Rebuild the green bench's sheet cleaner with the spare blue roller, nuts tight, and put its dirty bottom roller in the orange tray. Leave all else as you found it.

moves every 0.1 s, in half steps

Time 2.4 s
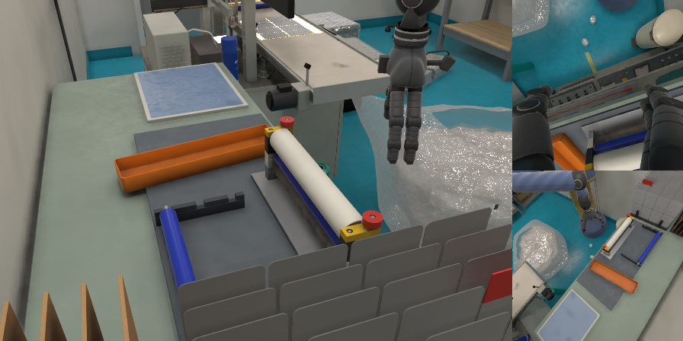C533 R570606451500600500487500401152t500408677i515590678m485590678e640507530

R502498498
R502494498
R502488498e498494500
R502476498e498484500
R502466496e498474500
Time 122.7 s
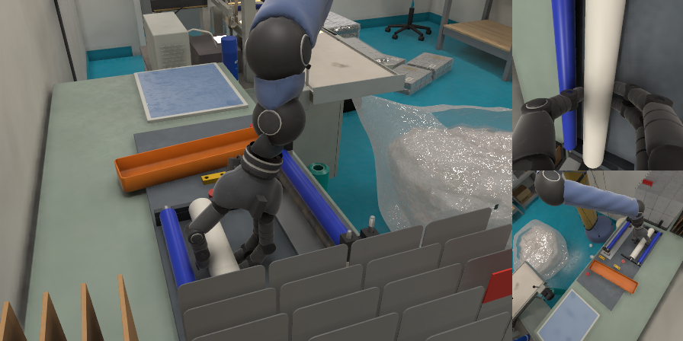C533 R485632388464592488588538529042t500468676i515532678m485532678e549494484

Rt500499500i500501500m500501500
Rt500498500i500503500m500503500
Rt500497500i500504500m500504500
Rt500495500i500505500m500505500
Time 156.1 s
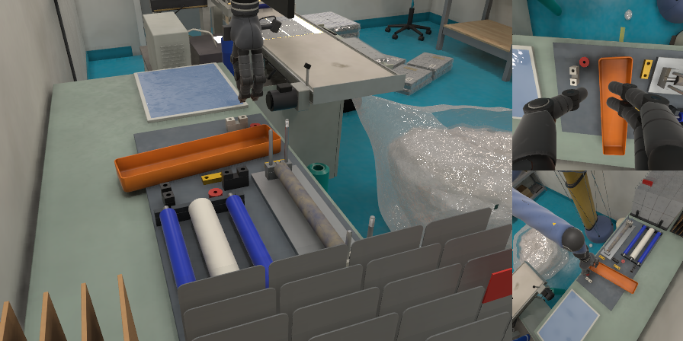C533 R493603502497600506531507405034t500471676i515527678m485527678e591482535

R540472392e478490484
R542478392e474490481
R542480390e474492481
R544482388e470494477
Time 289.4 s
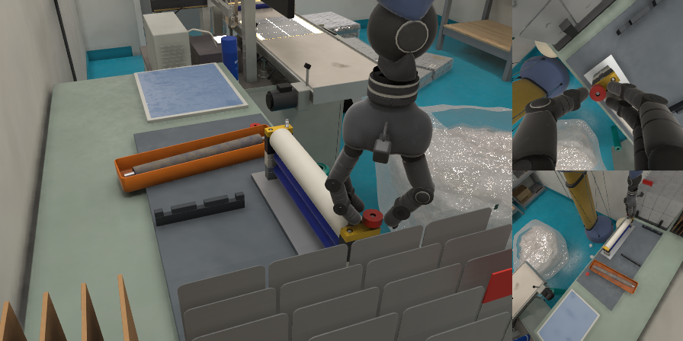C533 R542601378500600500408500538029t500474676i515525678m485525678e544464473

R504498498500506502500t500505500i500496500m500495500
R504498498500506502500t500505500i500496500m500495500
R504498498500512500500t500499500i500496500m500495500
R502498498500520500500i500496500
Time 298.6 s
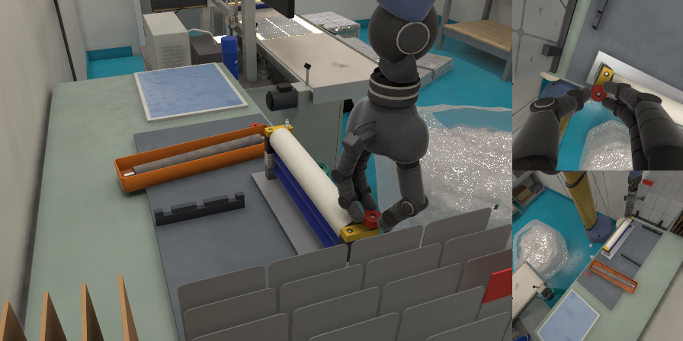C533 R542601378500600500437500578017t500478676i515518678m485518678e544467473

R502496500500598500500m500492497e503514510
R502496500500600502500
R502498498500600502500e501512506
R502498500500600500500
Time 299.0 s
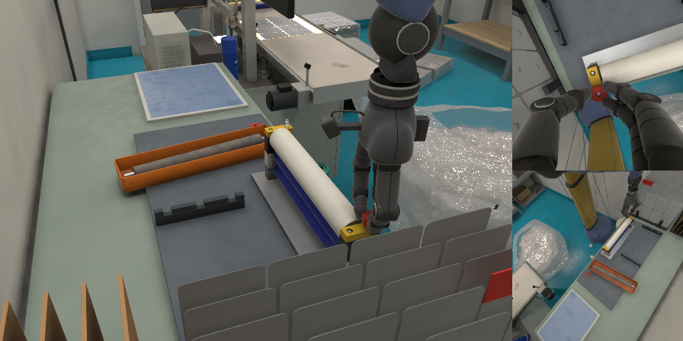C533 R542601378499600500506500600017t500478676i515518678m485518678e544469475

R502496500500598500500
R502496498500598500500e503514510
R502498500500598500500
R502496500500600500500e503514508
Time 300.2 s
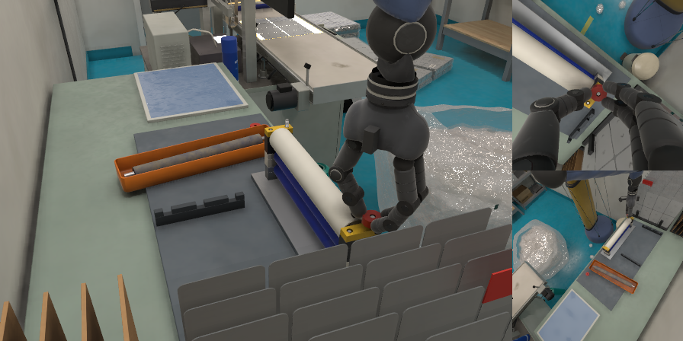C533 R542601379500600500571500430017t500478676i515518678m485518677e545477478

R504498498498600500500e505510511
R504498498498600500500
R504496498500598500500
R504496498500598500500
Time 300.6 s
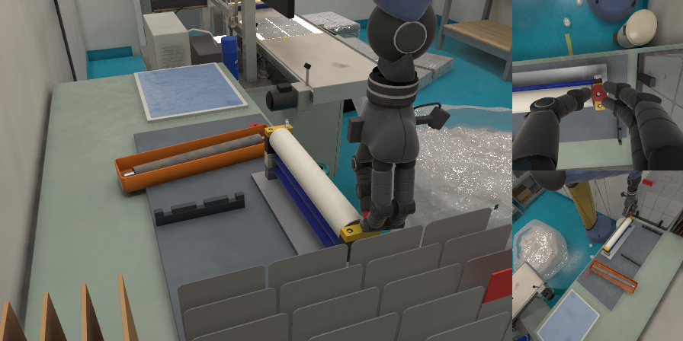C533 R542601379500600500515500401017t500478677i515518678m485518677e546479479

R504498498500598500500
R502496496500598500500
R502496496500596500500e500502504
R502498498500596500500i500492497m500494498
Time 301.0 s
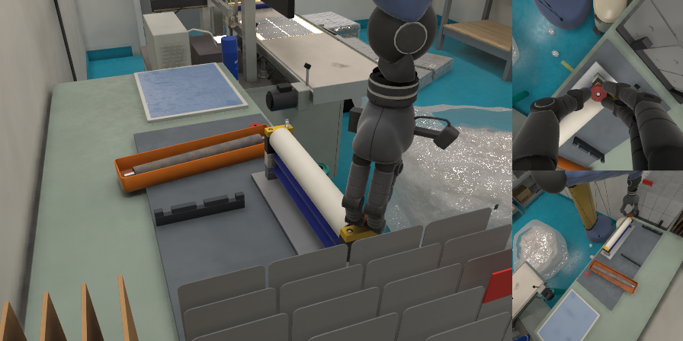C533 R542601379500600500446500416017t500478677i515517678m485517677e546481479

R502496498500596500500e501502506
R502496498500590500500
R502498498500576502500
R502498498500554502500
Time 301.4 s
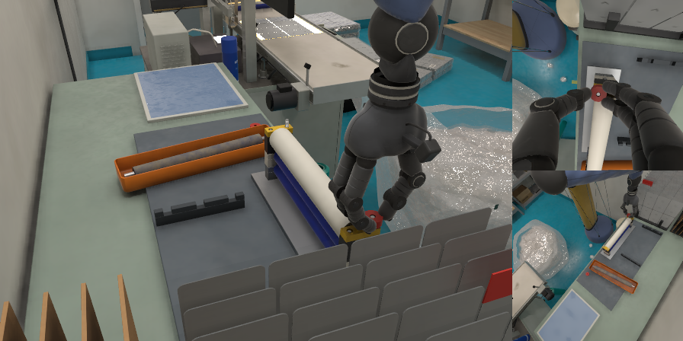C533 R542601379499600500405499470017t500478677i515517678m485518677e546482480

R502496498500528500500
hold
hold
hold
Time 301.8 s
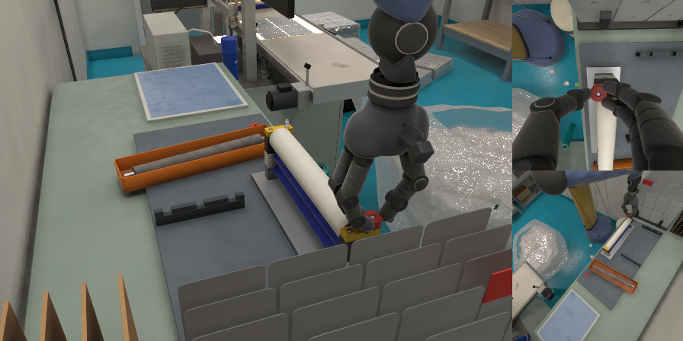C533 R542601379500600500403500477017t500478677i515517678m485518677e546483480

R502496498500498500500t500510496i500494497m500495498
R502496500500496500500t500504499i500497499m500498500
R502494500500492500500t500499500i500501500m500501500
R502494500500488500500t500498500i500502500m500502500
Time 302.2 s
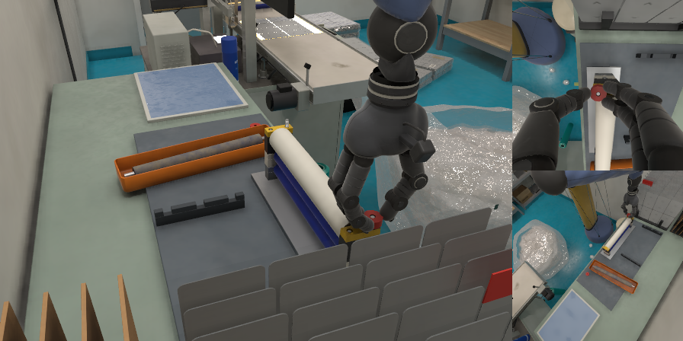C533 R542601379500600500404500473020t500476677i515519678m485519678e546483480

R502496500500472500500t500497500i500503500m500503500e500492502
R502496500500450502500t500497500i500504500m500504500
R502496498500428502500t500496500i500506500m500506500
R504498500502412500500t500496499e498496502
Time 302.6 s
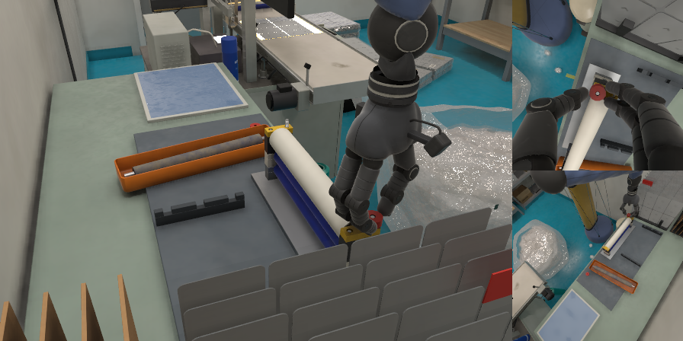C533 R542601379500600500423499436029t500472677i515524678m485524678e546482480

R504498500502404500500t500499499
R502498500500402500500t500501500e502492504
R502498498500404500500
R502496498500404500500
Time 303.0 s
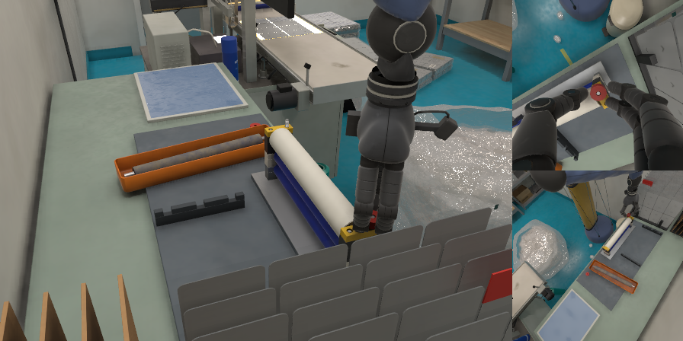C533 R542601379500600500484500401031t500472677i515526678m485526678e546480479

R502496498500402500500e500490498
R502498498500402500500
R502496498500404500500
R502496498500404500500e500492500
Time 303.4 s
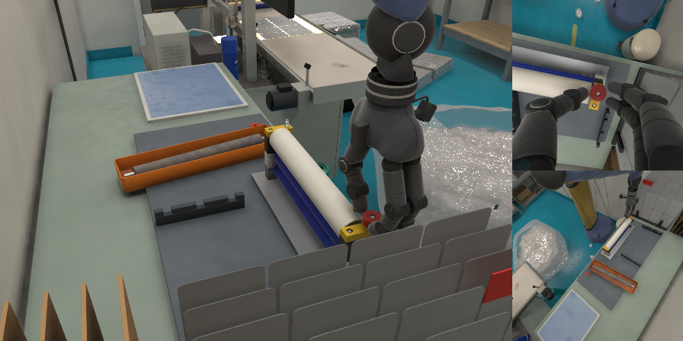C533 R542601379500600500545500411031t500472677i515526678m485526678e546478479

R502496498500404502500
R502498498500404502500
R504498500502402500500e498492496
R502498498502402500500
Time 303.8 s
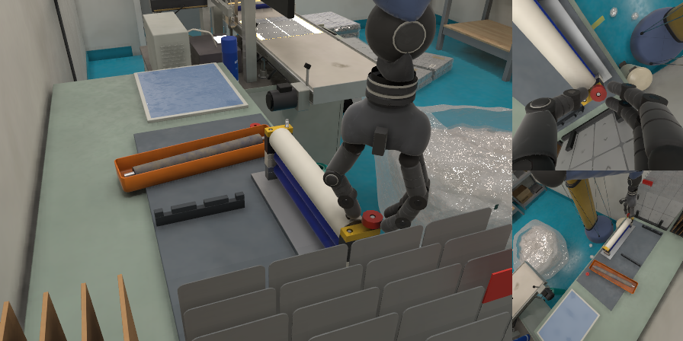C533 R542601379500600500596500471031t500473677i515526678m485526678e545476478

R502498496500402500500
R502496498500404500500e502494504
R502496500500404500500e500486498
R504496498500404500500
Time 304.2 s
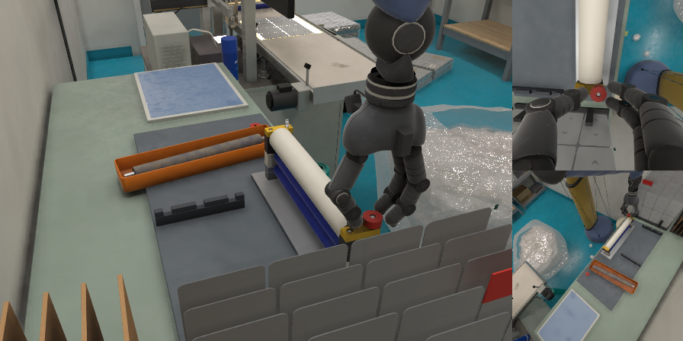C533 R542601378500600500591500541031t500473677i515526678m485526678e545473476

R504496496500402500500
R504498498500404500500e500490500
R504498498500404500500
R504496498500402502500
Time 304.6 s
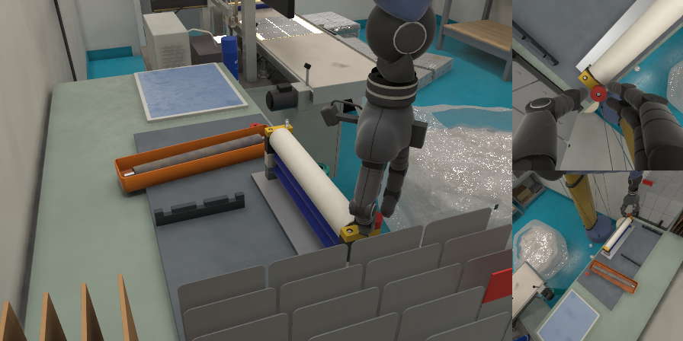C533 R542601378500600500542500591031t500473677i515526678m485526678e544471475

R506498501500402500500e502490504
R504496500500404500500
R502496498500404500500
R504498498500404500500e500490498
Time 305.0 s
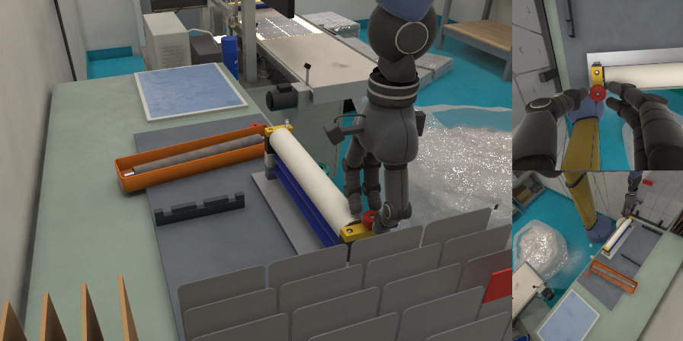C533 R542601378500600500481500598031t500473677i515526678m485526678e544469475

R504498500500402500500
R504496500500402500500
R504496500500408500500
R504496498500420500500e500490498
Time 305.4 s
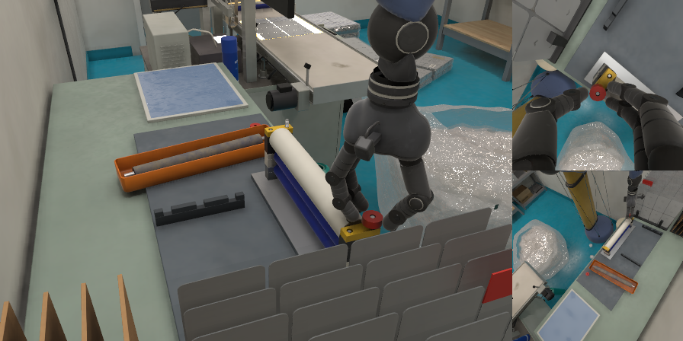C533 R542601378500600500417500556031t500473677i515526678m485526678e544467474

R504496500500438500500
R502496500500466500500
hold
R502498498
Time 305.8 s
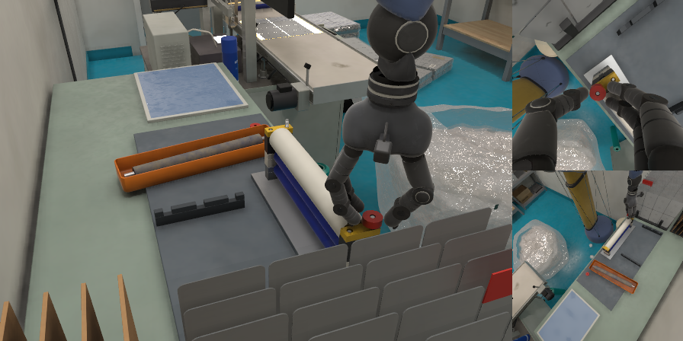C533 R542601378500600500407500537031t500473677i515526678m485526678e544465473

hold
hold
R504496498500504500500t500502500i500499500m500499500
R504496498500506502500t500505500i500495500m500496500
R504498498500506502500t500505500
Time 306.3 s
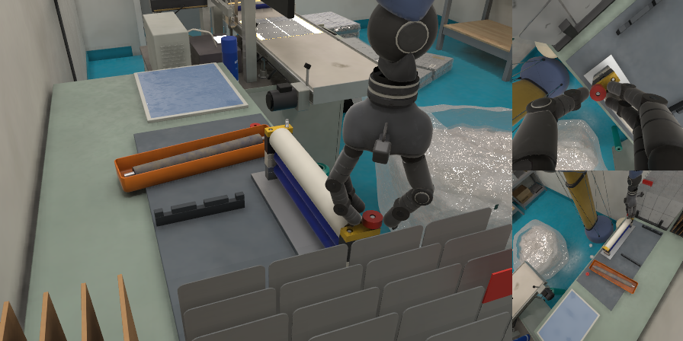C533 R542601378500600500408500539027t500475677i515524678m485524678e544465473

R504498498500506500500t500505500i500495500m500496500
R504498498500512500500t500500499i500495500m500496500
R502498498500520500500i500496500m500496500
R502498500500538500500t500499500i500500501m500496500
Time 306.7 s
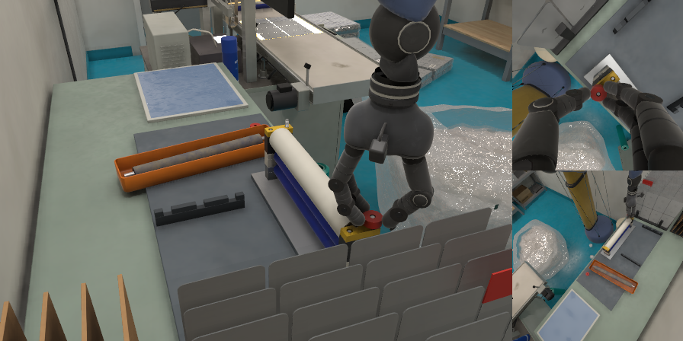C533 R542601378499600500412500547021t500476676i515519678m485520678e544466474

R502498500500558500500t500506499i500499499m500499499e502506504
R504498498500578500500t500511497i500495498m500497498
R504496496500590500500t500514496i500492497m500495498
R502496498500596500500m500494498e501514506
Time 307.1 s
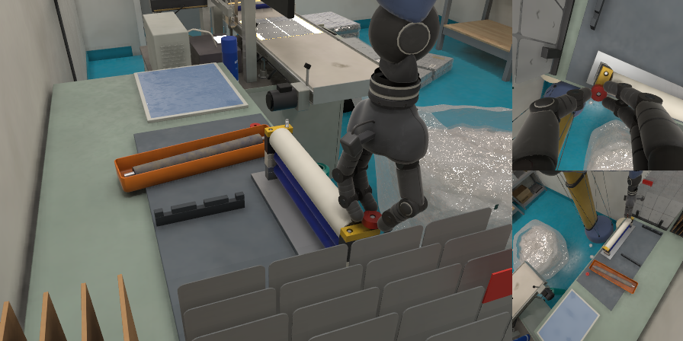C533 R543601378500600500448500585018t500479676i515519678m485519677e544468474

R500496500500598500500i500490497m500493498
R502496500500598500500
R502496500500600500500i500491497e502512504
R502496500500600500500
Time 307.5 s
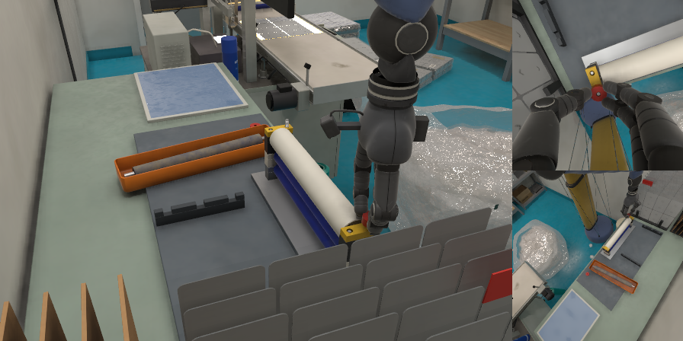C533 R542601378500600500518500598017t500478677i515518678m485518677e545470475

R502496500500598500500
R502496500500598500500e503514508
R504498500502600500500
R504496500502600500500
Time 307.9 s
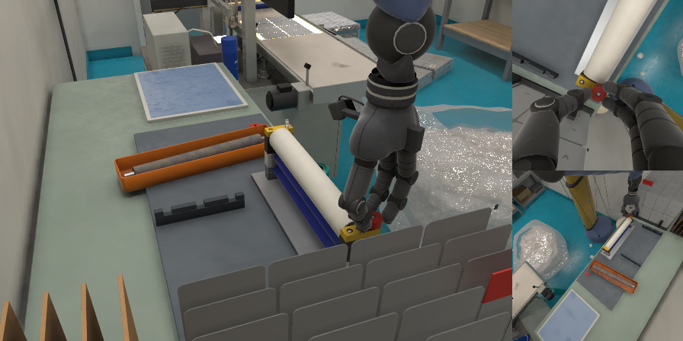C533 R542601378500600500579500561017t500478677i515518678m485518677e545473476

R504496500500598500500e503512508
R504498500500598502500
R504496500500598500500
R504496500500598500500e502508504
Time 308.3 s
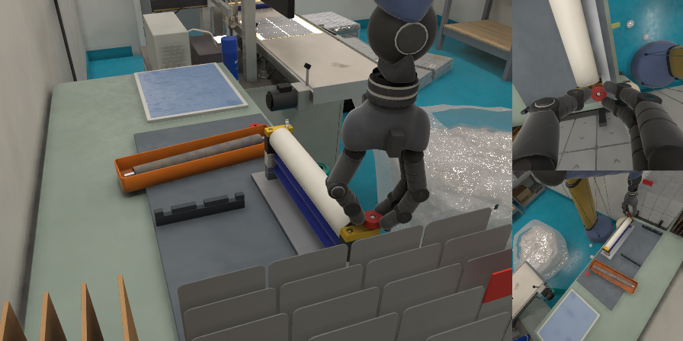C533 R542601378499600500600501502017t500478677i515518678m485518677e545475477

R504498500500598500500
R504498498500598500500
R504498498500598500500
R504498498498598500500
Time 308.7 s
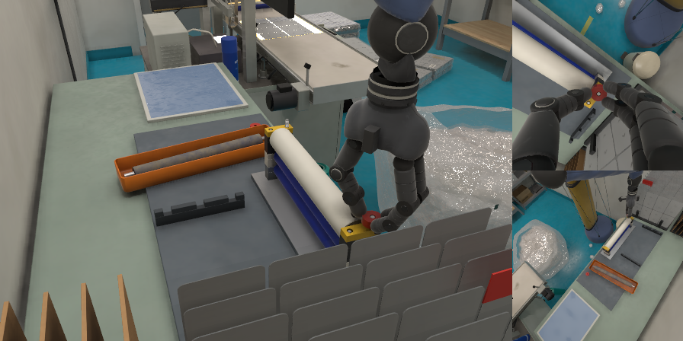C533 R542601379499600500576501435017t500479677i515518678m485518677e545477478

R504498498498598500500
R504498498498600498500
R504498496500598500500
R504498496500598500500
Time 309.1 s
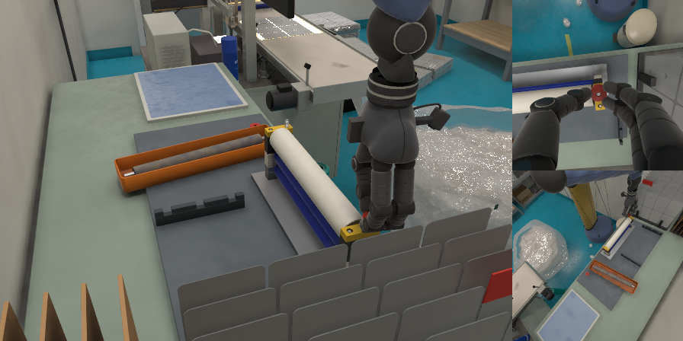C533 R542601379500600500514500401017t500479677i515518678m485518677e546481479

R504498496500600500500
R504498498498600500500
R504498496498598500500e500486502
R502498496500590500500
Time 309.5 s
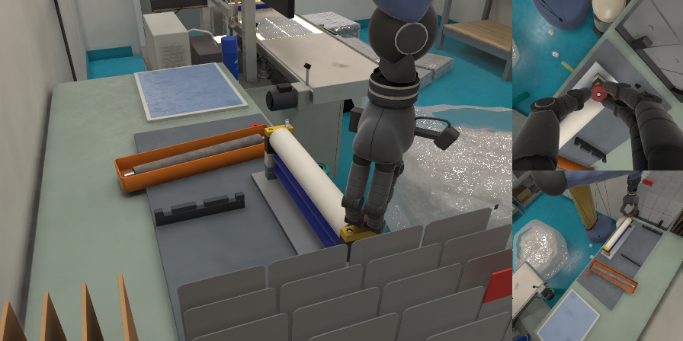C533 R542601379500600500445500417017t500478677i515518678m485519677e546482480

R502496496500578500500
R502498498500554502500
R500498500500526502500
Ri500495498m500490497
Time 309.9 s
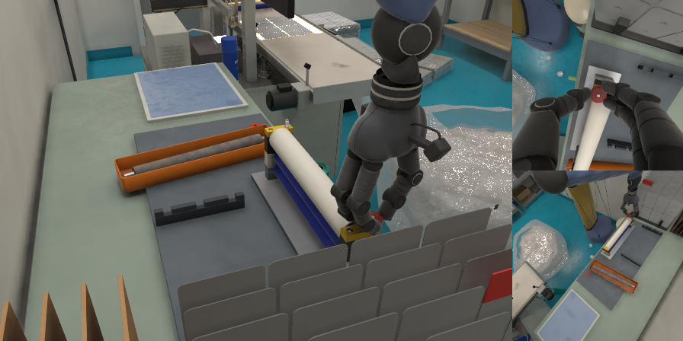C533 R543601378499600500412500452017t500478677i515515677m485521678e546482479

hold
hold
R500496502500508500500
R500494502500522500500e502498504
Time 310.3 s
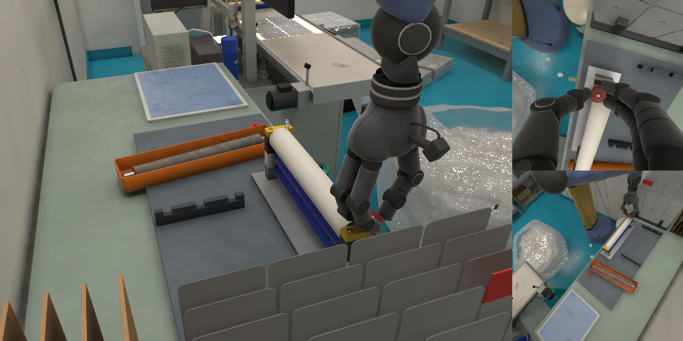C533 R543601378500600500412500453017t500478677i515515677m485521678e546483479

R500494502500532500500
R500496502502534500500
R502496502502526500500
R502496502500514502500
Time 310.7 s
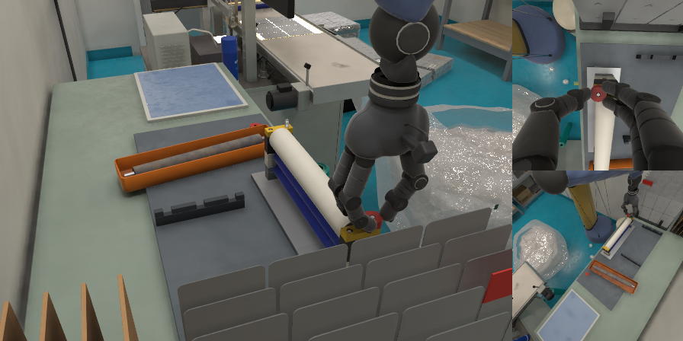C533 R543601378500600500403500474016t500479677i515516677m485520678e546483479

R502496502500506502500
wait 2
R500498500t500508497i500497499m500494498
Rt500502499i500499499m500498499
Rt500499500i500501500m500501500
R502500500t500498500i500502500m500503500
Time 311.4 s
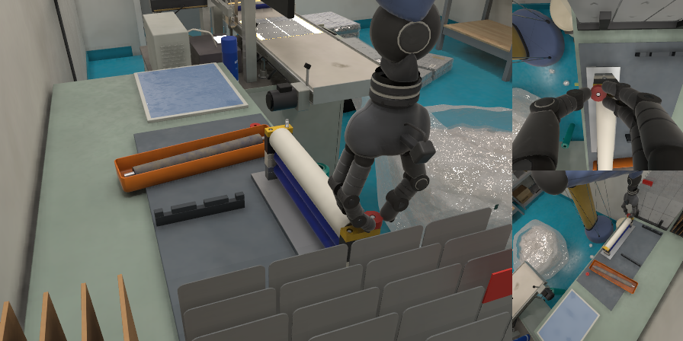C533 R543601378499600500403499477018t500477677i515517677m485520678e546483479

Rt500497500i500504500m500504500
Rt500496500i500506500m500505500
Rt500490499i500514500m500509500
R502492498t500492500i500512501m500510501
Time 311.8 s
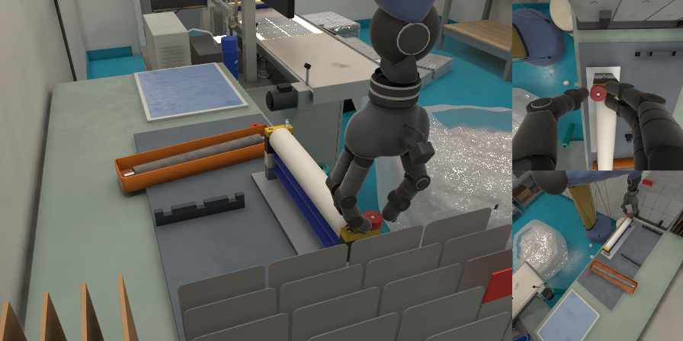C533 R542601379499600500403499477030t500472677i515524677m485525678e546483479

R504474498t500495500i500508501m500509501
R504456504500496500500t500499500m500503500
R497452528500478500500e515442528
R488460557500456500500m500499500
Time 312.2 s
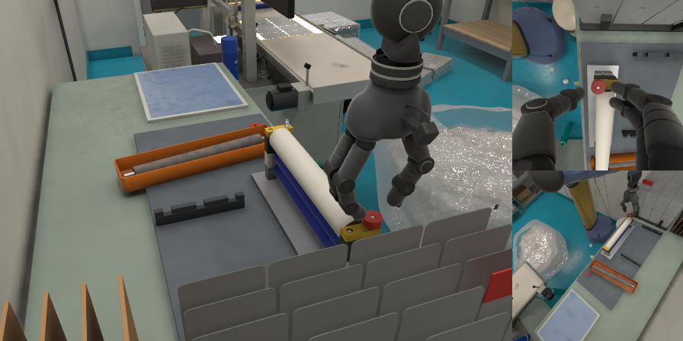C533 R542596379499600500403499474042t500467677i515531678m485532678e547477482

R478472578500438500500
R476490594502430500500
R472500596502426500500e550504580
R472504594502426500500e552504578
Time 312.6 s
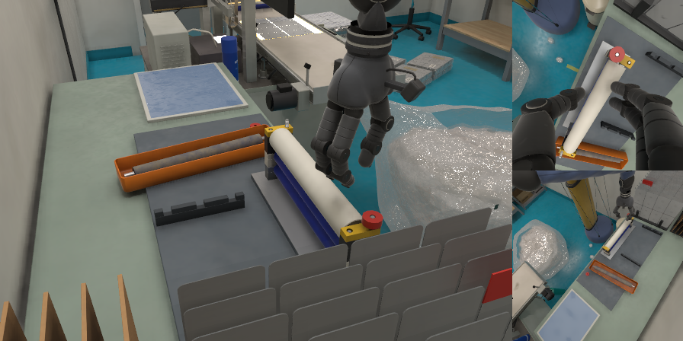C533 R536592399499600500430499429042t500467677i515532678m485532678e557474499

R472504590502428500500e553508574
R474502590502428500500e553508570
R475502588502428500500e552510564
R477504588502430500500e552508562
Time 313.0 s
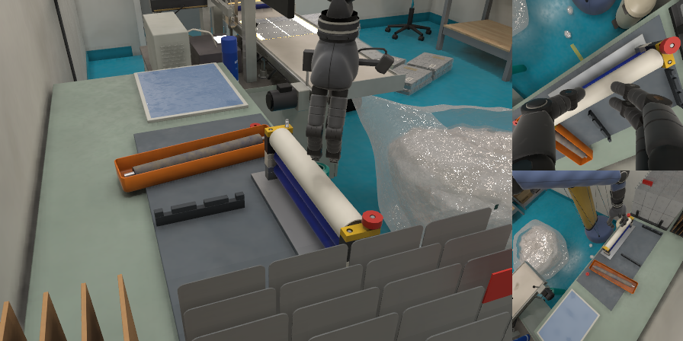C533 R530593419500600499476499403042t500467677i515532678m485532678e568475514

R476504592502428500500
R474502590502430502500
R474504590502428502500
R472502590502428500500
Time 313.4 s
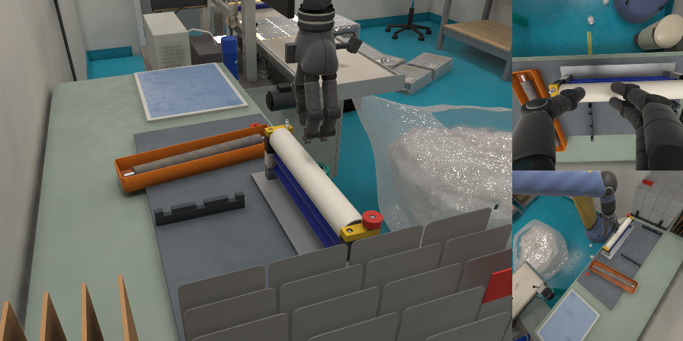C533 R524595439500600499528500404042t500467677i515532678m485532678e579478526

R475502588502430500500
R474504590502430502500
R474504590502428502500
R474506590502428502500
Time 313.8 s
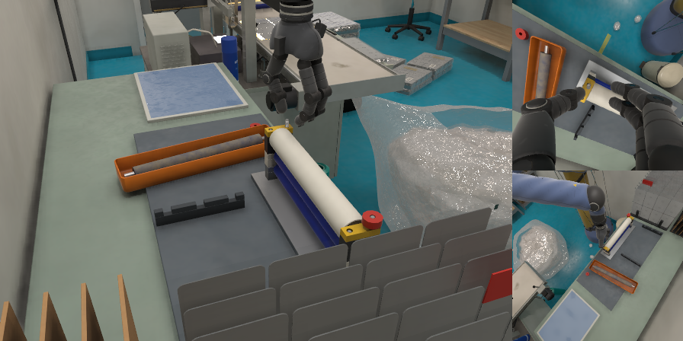C533 R519596456500600499568500426042t500467677i515532678m485532678e589481533

R475508588502430500500
R477510588502430500500
R475512588502430502500
R474514592502428502500
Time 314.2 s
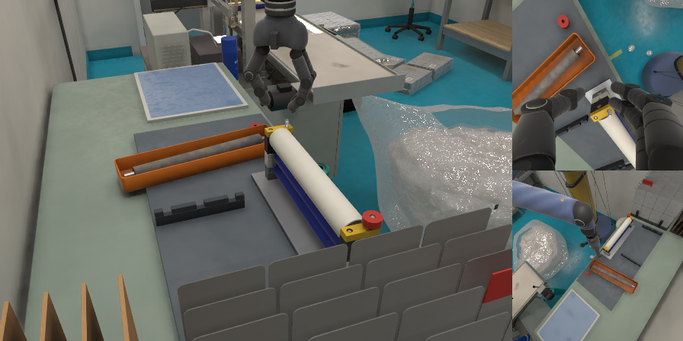C533 R512599477500600500597500476042t500467677i515532678m485532678e595483538

R474518594502428502500
R474522592500428502500
R472528590500428502500
R472536590502428502500
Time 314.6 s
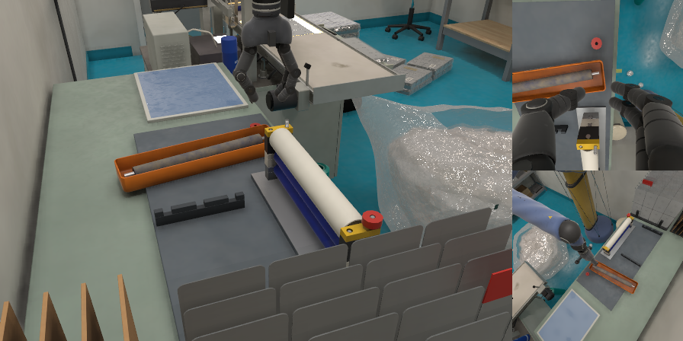C533 R506605497501600499596500529042t500467677i515532678m485532678e599484540

R475546586502430502500
R477560580502436502500
R483566565502450502500
R490564541502466504500
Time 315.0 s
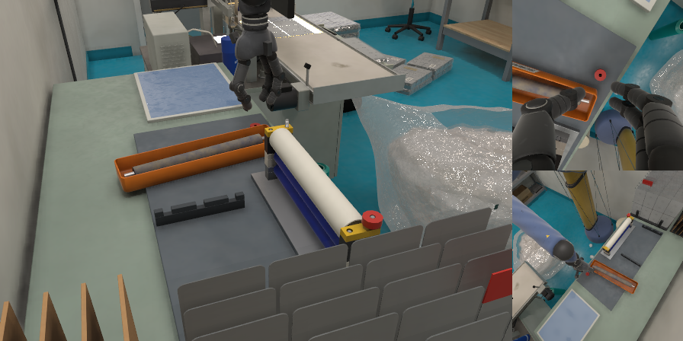C533 R500617515501600500573500568042t500467677i515532678m485532678e596485538

R496552520502482504500
R501534506502492502500e477500486
R504516500e481498488
Re489500491
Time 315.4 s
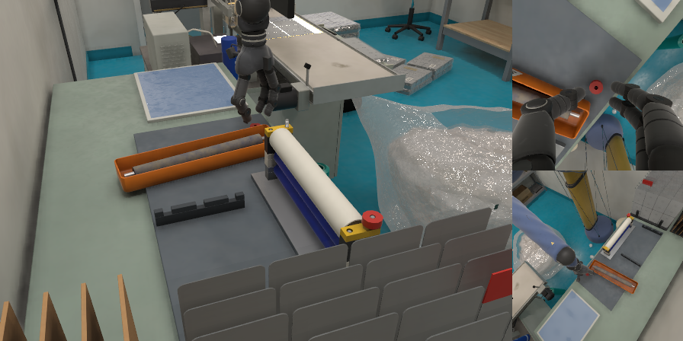C533 R499626518500600500566500575042t500467677i515532678m485532678e593485536

R504498496
hold
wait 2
R502496498
hold
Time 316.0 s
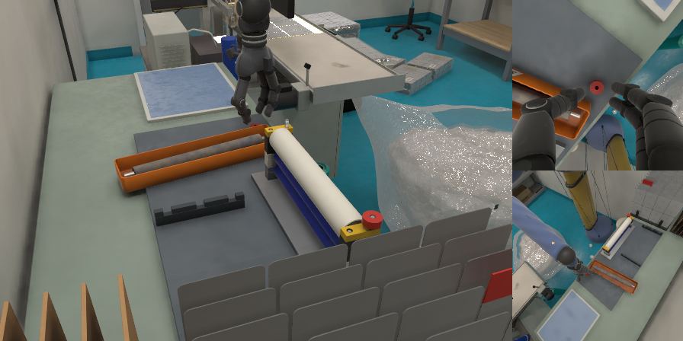C533 R499626517500600500567500575042t500467677i515532678m485532678e593485536

R502496498
hold
R502496498
hold
R502498498
R502510498
R500524496498500500500
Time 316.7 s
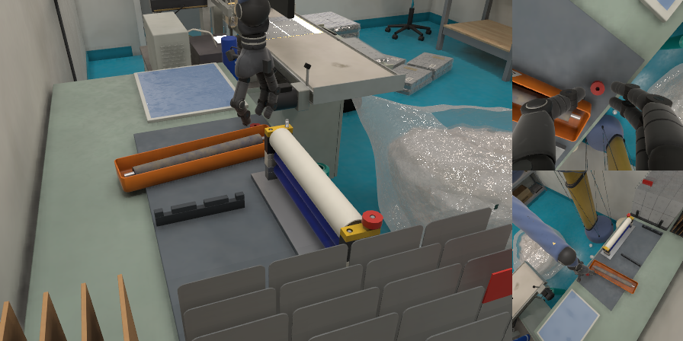C533 R499627517500600500567500575042t500467677i515532678m485532678e592486536

R502530496
R502530498
R504522500
R504512498
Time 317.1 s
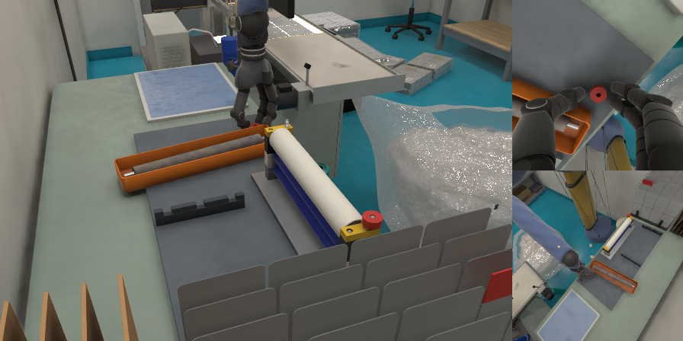C533 R499635517500600500567500575042t500467677i515532678m485532678e589487533

R504502498
hold
hold
R504500498t500508500i500493500m500492500
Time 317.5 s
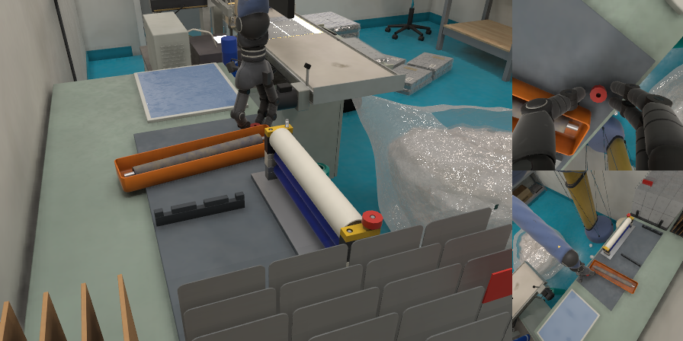C533 R499635517500600500567500575042t500467677i515531678m485532678e589487533

Rt500512500i500488500m500488500
Rt500512500i500488500m500488500
R500498496t500505500i500494500m500487499
Rt500504500i500495500m500492499
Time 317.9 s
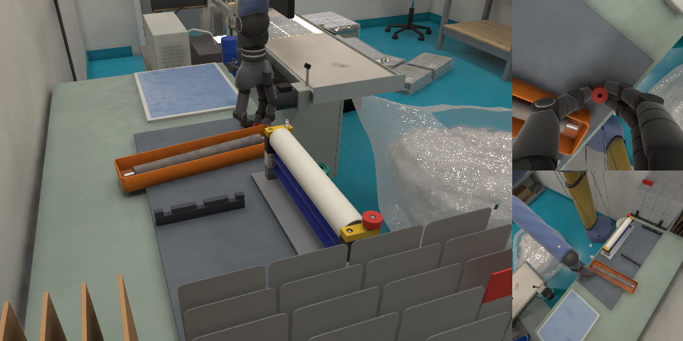C533 R499635517500600500566500575020t500479677i515521678m485522679e588487533

Rt500499500i500500499
Rt500505498i500497498m500496498
Rt500509496i500493497m500492497
Rt500513495i500491497m500490496
